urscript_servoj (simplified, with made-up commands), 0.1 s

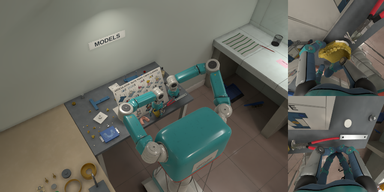R joints 111 51 -102 109 104 -79 -158, 427 -190 78, 1 -23 -97, -62 -77 17, 5, tips 0 -9 121, 10 0 122, 0 9 122, -8 0 122. L joints 94 23 -80 91 -86 82 -4, 408 -17 28, -3 -2 -100, -1 -100 2, 19, tips 0 -24 85, 41 0 124, 0 -56 123, -40 0 123. Torso joints 370. Base. Camera -425 641 1474, 54 -35 -77, -53 -85 2
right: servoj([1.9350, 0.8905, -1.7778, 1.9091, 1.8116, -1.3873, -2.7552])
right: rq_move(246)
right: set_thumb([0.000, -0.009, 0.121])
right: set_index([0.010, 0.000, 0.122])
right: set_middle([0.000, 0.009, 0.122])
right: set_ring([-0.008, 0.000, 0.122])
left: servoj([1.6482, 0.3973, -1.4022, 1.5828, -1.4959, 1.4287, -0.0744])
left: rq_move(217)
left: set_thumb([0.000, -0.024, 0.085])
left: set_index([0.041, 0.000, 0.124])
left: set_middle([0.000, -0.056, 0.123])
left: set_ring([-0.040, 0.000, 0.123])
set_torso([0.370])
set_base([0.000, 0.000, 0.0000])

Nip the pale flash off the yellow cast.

right: servoj([1.9354, 0.8917, -1.7766, 1.9097, 1.8128, -1.3873, -2.7554])
right: rq_move(255)
right: set_thumb([0.000, 0.018, 0.098])
right: set_index([-0.029, 0.000, 0.083])
right: set_middle([0.000, -0.028, 0.084])
right: set_ring([0.030, 0.000, 0.082])
left: servoj([1.6426, 0.3976, -1.3950, 1.5739, -1.4950, 1.4326, -0.2507])
left: set_index([0.030, 0.000, 0.122])
left: set_ring([-0.028, 0.000, 0.122])
